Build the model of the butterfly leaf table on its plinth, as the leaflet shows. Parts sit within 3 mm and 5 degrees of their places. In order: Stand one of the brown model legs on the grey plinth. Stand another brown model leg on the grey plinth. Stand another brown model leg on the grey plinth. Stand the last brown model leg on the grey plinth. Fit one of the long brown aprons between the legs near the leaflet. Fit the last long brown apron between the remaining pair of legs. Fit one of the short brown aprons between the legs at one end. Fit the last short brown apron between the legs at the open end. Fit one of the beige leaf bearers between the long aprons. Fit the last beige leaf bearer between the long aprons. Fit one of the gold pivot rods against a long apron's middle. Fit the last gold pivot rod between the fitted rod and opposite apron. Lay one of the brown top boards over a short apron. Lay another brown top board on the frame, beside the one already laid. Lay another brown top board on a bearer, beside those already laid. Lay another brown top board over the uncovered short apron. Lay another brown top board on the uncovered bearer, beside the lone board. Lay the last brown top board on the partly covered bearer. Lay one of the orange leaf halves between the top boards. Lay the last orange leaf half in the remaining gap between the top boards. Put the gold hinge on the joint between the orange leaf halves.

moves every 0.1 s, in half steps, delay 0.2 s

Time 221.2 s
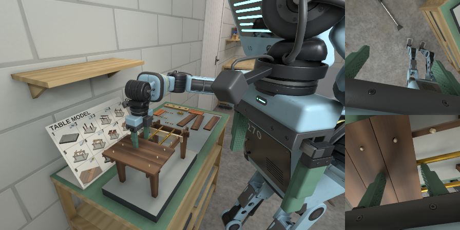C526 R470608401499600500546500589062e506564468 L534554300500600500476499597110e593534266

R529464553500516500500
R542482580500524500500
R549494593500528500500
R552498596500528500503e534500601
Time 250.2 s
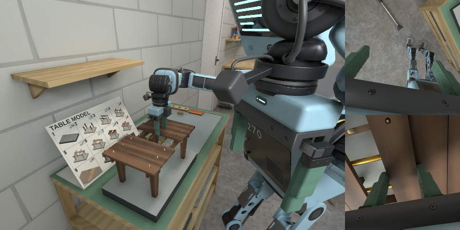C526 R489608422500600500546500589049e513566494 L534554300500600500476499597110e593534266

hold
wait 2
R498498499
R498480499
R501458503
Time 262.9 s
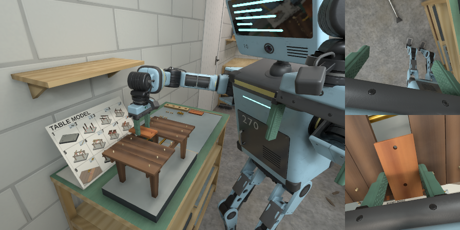C526 R469604417500600500452499412055e499563486 L556554310499600500460499591110e620534287

R500510500500498500500
R500512500
R500512500
R500510500
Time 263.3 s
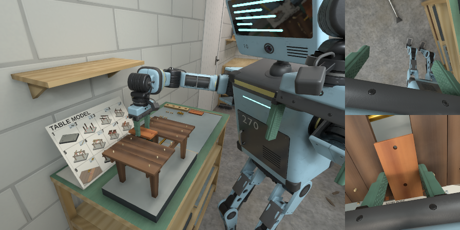C526 R469606417499600500454500411055e499564486 L556554310499600500460499591110e620534287

R502510501
hold
R500502500
hold
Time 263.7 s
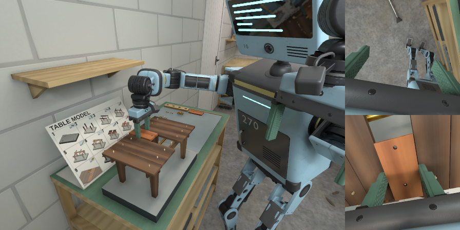C526 R470608417499600500454500411055e499565487 L556554310499600500460499591110e620534287

hold
R500500500500500500513
hold
hold
hold
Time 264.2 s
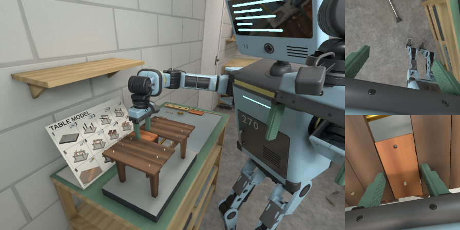C526 R469608417499600500454500411068e499565487 L556554310499600500460499591110e620534287

R500496500
R501474503
R504454506500502500500
R510458523500512500500
R519474541500524500500
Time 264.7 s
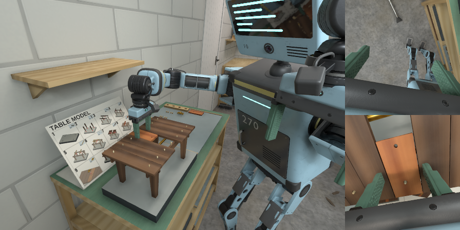C526 R470604417499600500454500411068e499563487 L556554310499600500460499591110e620534287

R527488557500532500500e512490560
R532496566500536500500
R534500569501538498500
R536502570501538498500
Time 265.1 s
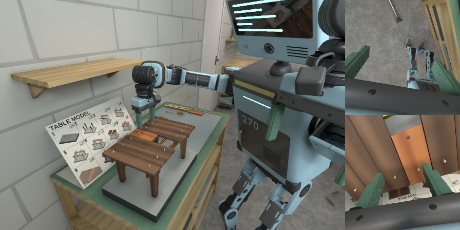C526 R473599425499600500440499420068e501561495 L556554310499600500460499592110e620534287

R536504575500536500500
R537506577500536500500
R540510584501538498500
R543514587501538498500
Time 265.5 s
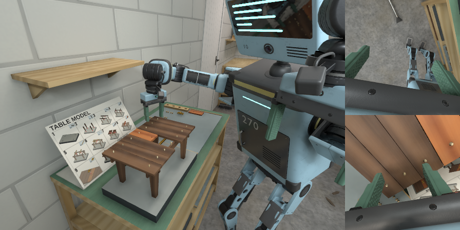C526 R481600441499600500420499440068e506562511 L556554310499600500460499591110e620534287

R543516587500536500500
R540516584500534500500
R532516568501534498500
R524514550501536498500
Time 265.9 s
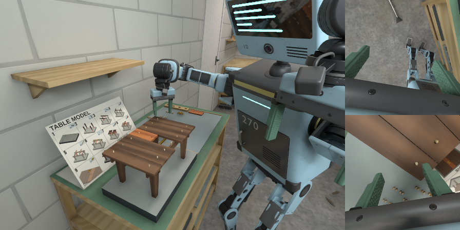C526 R490603459499600500407499464068e517565529 L556554310499600500460499591110e620534287

R521514542501536498500
R522514545500536500500
R525518551500538500500
R527520557500538500500
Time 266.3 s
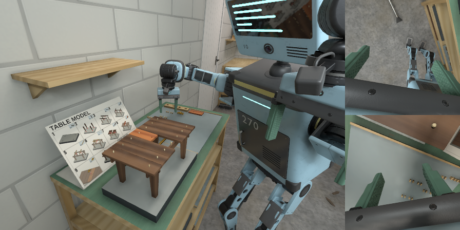C526 R496606472500600500400500490068e527567540 L556554310499600500460499591110e620534287

R529524562500536500500
R530526565500536500500
R533528567500536500500
R533528567500538500500
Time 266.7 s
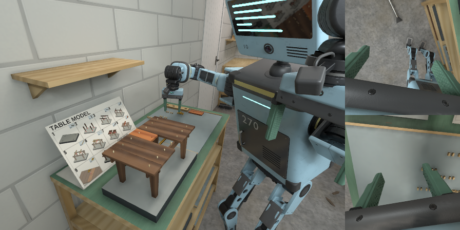C526 R502610484499600500402499519068e540569549 L556554310499600500460499591110e620534287

R533528567500538500500e584508529
R533528567501536498500e582510524
R532528568500536500500
R534530569500538500500
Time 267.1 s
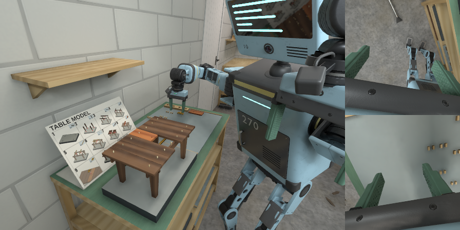C526 R509617498499600500411500546068e559570557 L556554310499600500460499591110e620534287

R532528568500538500500
R533528567500536500500
R532528568500536500500e577504499
R532528568501536498500e572506496
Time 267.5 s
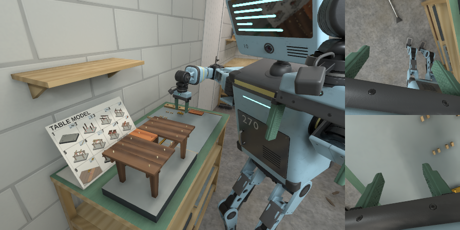C526 R517624515500600500430500571068e582570560 L556554310499600500460499592110e620534287

R532528568500538500500e569504493
R533528567502538501500e564502490
R533526567502536501500e560502488
R533528567500536500500e554502487
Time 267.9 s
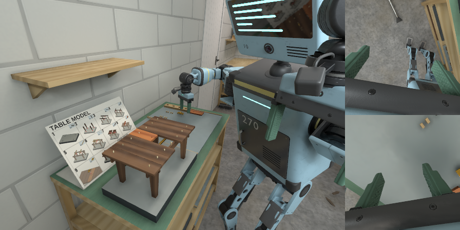C526 R523629528500600499449500586068e594571560 L556554310500600500460499591110e620534287

R532528568500538500500e549502487
R532528568500538500500e543504486
R532528568500536500500e539506486
R533528567500536500500e533508488
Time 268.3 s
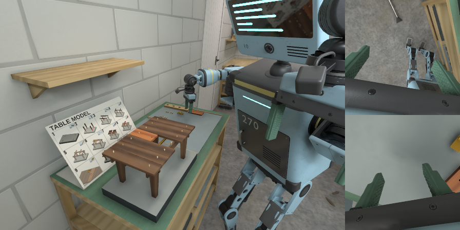C526 R532636545500600500479500598068e608572556 L556554310499600500460499591110e620534287

R533528567502538501500e529510488
R532528568503538499500e523508490
R532528568500536500500e518508491
R533528567500536500500e514494494
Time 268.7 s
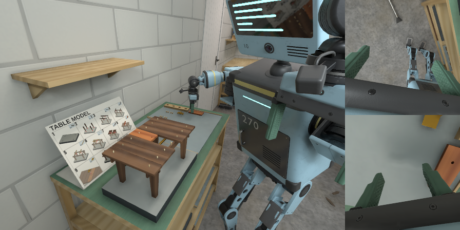C526 R538642558499600500503500600068e614573554 L556554310499600500460499592110e621534287

R533528567500536500500e503472499
R532526564500536500500e494462504
R525520553502528501500e491464504
R517516538503520499500e488472505
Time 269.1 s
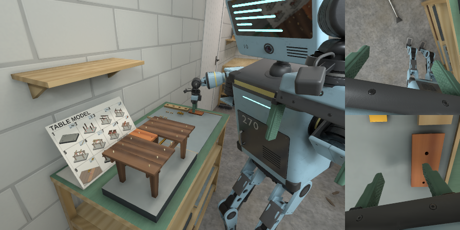C526 R545648572500600499530501595068e616571553 L556554310500600500460499591110e620534287

R509508518e492484503
R502502505500504500500e497494501
hold
hold
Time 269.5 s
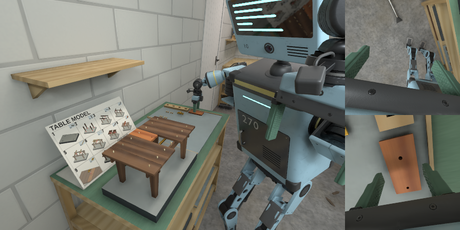C526 R549652581500600500545500589068e614565554 L556554310499600500460499592110e620534287

R502510501e497496501
R503520499e492494503
R500522500e489492503
R500520500e489492503
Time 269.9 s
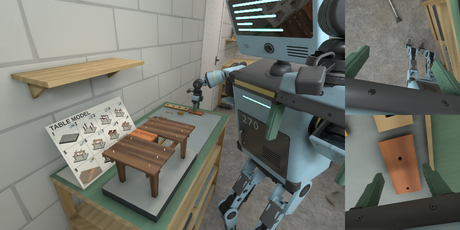C526 R549653581500600500546500589068e613565554 L556554310499600500460499592110e620534287

R500512500e495494502
hold
hold
R500500500500500500478
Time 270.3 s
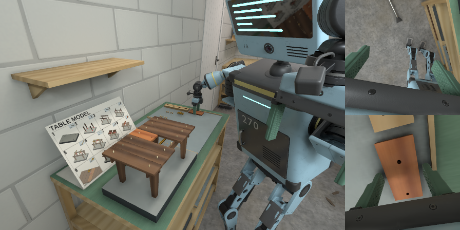C526 R549656581500600500546500589068e611564555 L556554310499600500460499591110e620534287

hold
hold
hold
hold
hold
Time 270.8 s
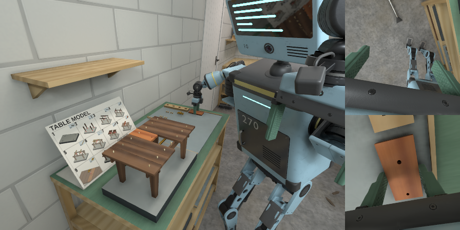C526 R549656581500600500546500589055e611564555 L556554310499600500460499592110e620534287

R500480500
R499460497500498500500
R494448486500494500500
R488444471500486500500
R477452452500476500500e507480495
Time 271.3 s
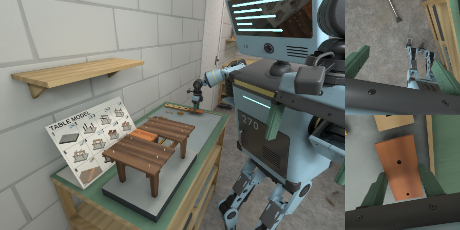C526 R549649580500600500544500590055e613560554 L556554310499600500460499592110e620534287

R471464438500466500500
R468468432500462500500
R467468429500462500500
R466468426498462499500e485492503
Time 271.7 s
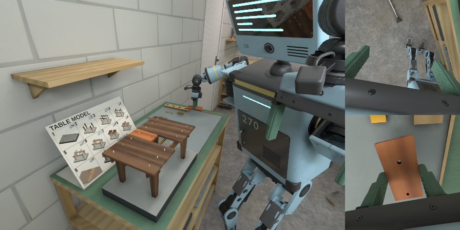C526 R544641569499600501526500597055e613556553 L556554310499600500460499591110e620534287

R466468426498462499500e481496506
R466468426497462501500e478496507
R468466427500462500500e473494509
R467468429500462500500e466496509
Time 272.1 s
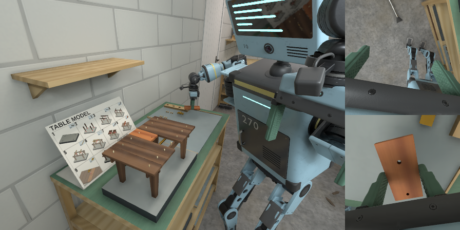C526 R536633551499600500493500600055e609553554 L556554310499600500460499591110e620534287

R465468428500462500500e461500511
R466468426498462499500
R466466426498462499500
R467468429500462500500
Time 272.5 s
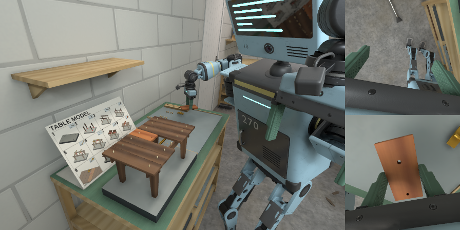C526 R529626538499600501468499595055e603553556 L556554310500600500460500592110e620534287

R467468429500462500500
R466468426498462499500e432518510
R466468426500462500500e426522509
R468468427500462500500e419522504
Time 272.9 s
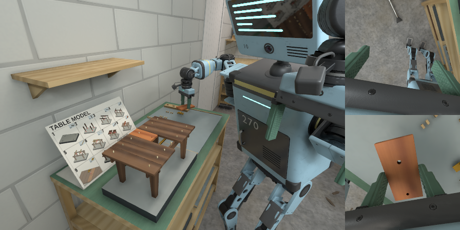C526 R522619522500600500443499582055e591554558 L556554310499600500460499591110e620534287

R467466429499462502500
R467470429498462499500
R469472428500462500500
R471474429500462500500
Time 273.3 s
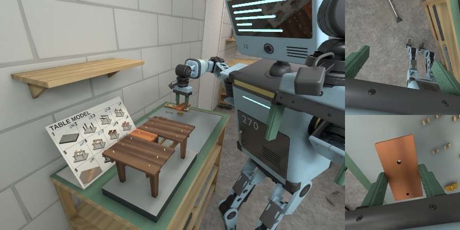C526 R514611504499600500419499559055e568560559 L556554310499600500460500592110e620534287

R475476431500462500500
R477480434500464500500
R478482433500462500500
R477484426500462500500
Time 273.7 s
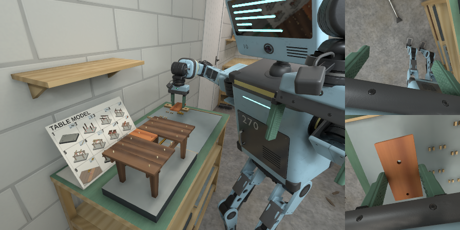C526 R508606489499600500406499534055e548566553 L556554310499600500460500591110e620534287

R477484418500462500500
R478486415500462500500e411522436
R483490415500462500500e418518429
R487492417500462500500e428512430
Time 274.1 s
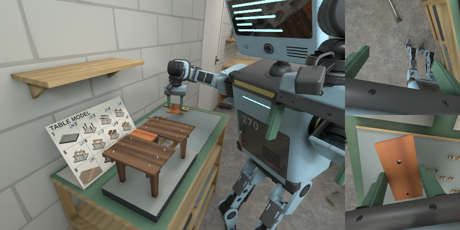C526 R504603474499600500400499509055e533571544 L556554310499600500460500591110e620534287

R488496418498462499500e440498433
R489496420497462501500e450484436
R491500421499462502500e454478436
R491498421500462500500e459470436
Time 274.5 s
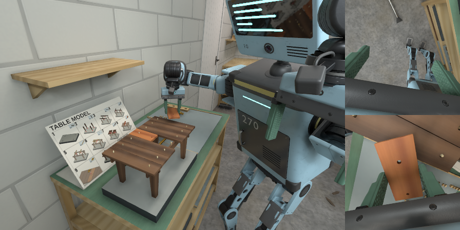C526 R501601454500600500403500476055e514572525 L556554310499600500460500592110e620534287

R491498421500462500500e464468434
R492500419499462502500e468478432
R492500419497462501500e469490428
R491500421498462499500e474482428
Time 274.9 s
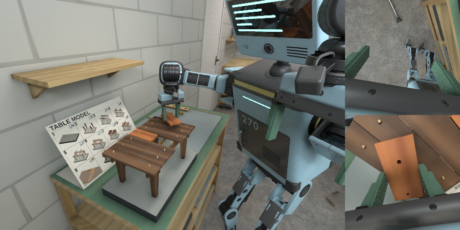C526 R499601439499600500412499453055e507567514 L556554310499600500460499591110e620534287

R491500421500462500500e478478428
R491498421499462502500e482484426
R493500422500464500500
R492500424500464500500
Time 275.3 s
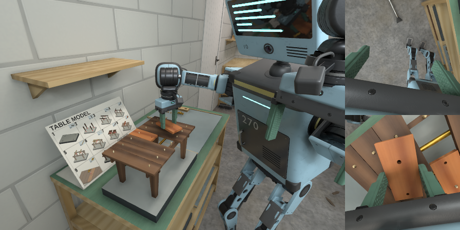C526 R497601419500600500432499427055e501563494 L556554310499600500460500591110e620534287

R494502429499464502500
R496512451497476501500
R497520471498488499500
R498516490
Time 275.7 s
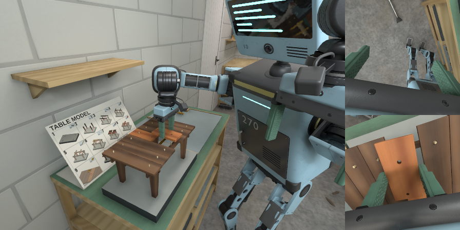C526 R496601405499600500450500413055e499563482 L556554310499600500460499591110e620534287

hold
hold
R500498500
R500500500
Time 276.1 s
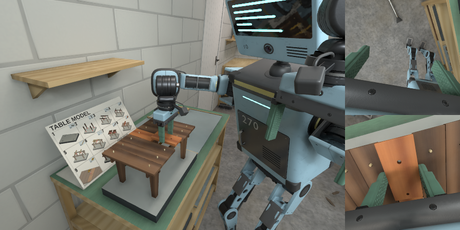C526 R495604403500600499453499412055e499564479 L556554310499600500460499592110e620534287

R500502500502498501500
R500506500
R500508500499498502500
R499510502
R499512502
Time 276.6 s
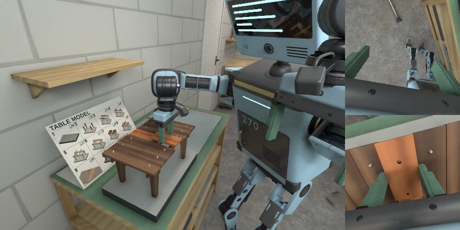C526 R495605403499600500454500411055e499564479 L556554310499600500460499591110e620534287

R500512500
R501510498
R500506500
R500504500
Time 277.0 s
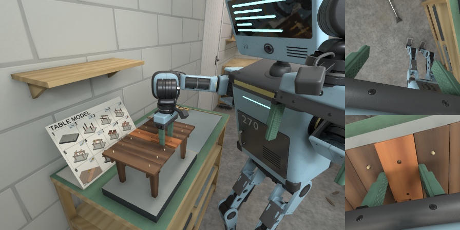C526 R495607404499600499454499411055e499566479 L556554310499600500460499591110e620534287

hold
hold
R500500500500500500513
hold
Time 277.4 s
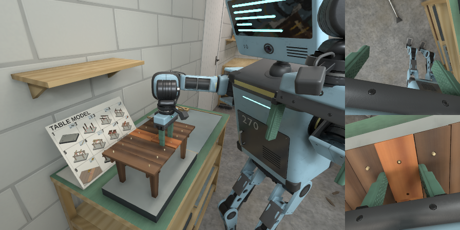C526 R495608403499600499454499411055e499566480 L556554310499600500460499591110e620534287

hold
hold
R500498500
R499478502
R500456504
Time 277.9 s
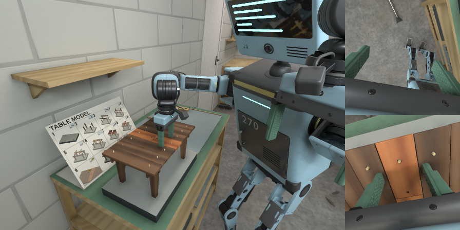C526 R495608403499600499454499411068e499566480 L556554310499600500460499591110e620534287

R503456520500510500500
R506470537500522500500
R507486556500530500500
R508494567500534500474
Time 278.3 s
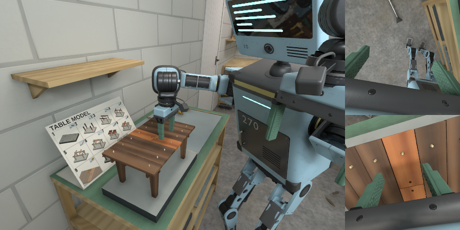C526 R496600408499600499447499415068e499563483 L556554310499600500460499591110e620534287

R509498570500536500500
R509500570500538500500
R509500570500538500500e520494571
R509500570501536498500
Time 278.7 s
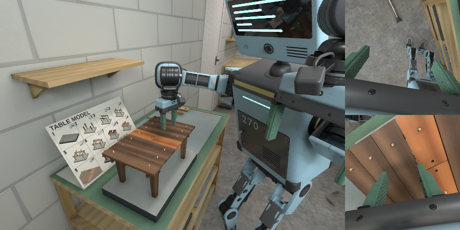C526 R497599421498600499429498429044e501563494 L556554310499600500460499592110e620534287

R509500570501536498500
R508502572501538498500
R508500572500538500500
R509500570500536500500
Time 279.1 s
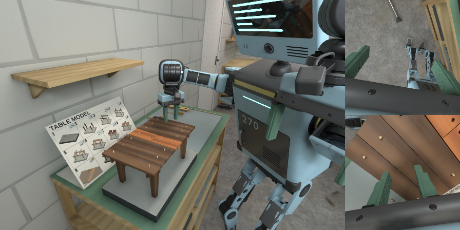C526 R499599436499600499412498452042e505562509 L556554310499600500460499592110e620534287

R511502571500536500500
R510502573501538498500
R509504574501538498500
R509508574500536500500
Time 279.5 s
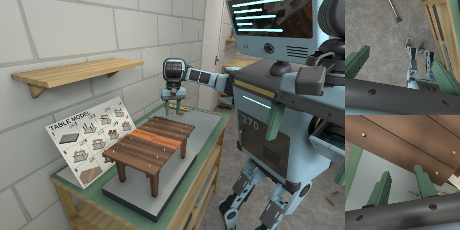C526 R502600452498600499402498479042e513564524 L556554310499600500460499591110e620534287

R511510575500536500500
R510512577500536500500
R509516574501536498500
R510518573501538498500
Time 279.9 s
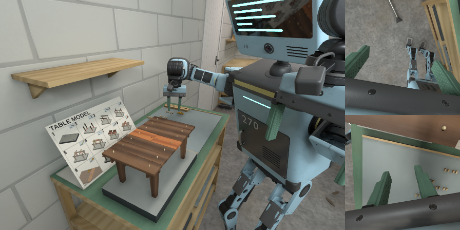C526 R504602470499600499401499510042e529566541 L556554310499600500460499591110e620534287

R507518569502538501500
R507518564502536501500
R508522563500536500500
R509524565500538500500
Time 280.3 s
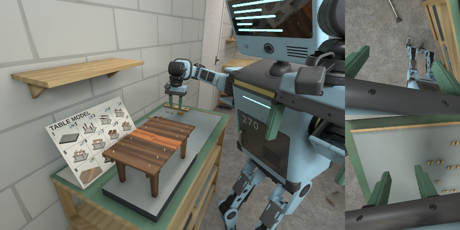C526 R506606485499600500407499537042e543568551 L556554310499600500460499591110e620534287

R508526567500538500500e567508528
R508530567500536500500
R507532569500536500500
R509534570501538498500
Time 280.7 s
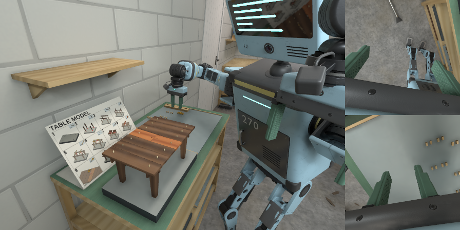C526 R507611498499600500419499559042e554569556 L556554310499600500460499591110e620534287

R509534570500538500500
R509534570500536500500
R511534571500536500500e557504507
R509536570502536501500e552506504
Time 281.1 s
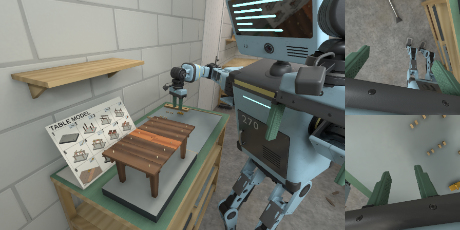C526 R509618513499600500439500579042e569569559 L556554310499600500460499592110e620534287

R509536570502538501500e546502501
R511536571500538500500e545500500
R508532572500536500500e540500500
R508534572500536500500e530500499
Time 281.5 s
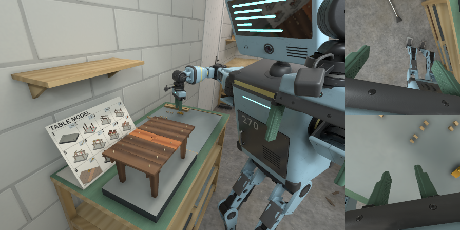C526 R511626528500600500464500593042e580570560 L556554310500600500460499591110e620534287

R509534570500538500500e528502498
R509534570502538501500e523502498
R509536570502536501500e517504497
R507534569500536500500e516504499
